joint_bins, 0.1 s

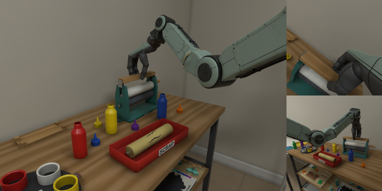R joints 29 50 70 19 -88 -25, 768 -291 189, 0 2 -100, 100 2 0, 27, tips 21 32 148, 27 78 150, 5 78 150, -16 77 145. Torso joints 659. Base. Camera 215 469 403, 54 -78 -32, -82 -57 2

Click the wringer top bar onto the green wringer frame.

128 126 128 128 130 127 28 128 128 128 128 128 128 128 128 128 128 128 128 128 128 128 128
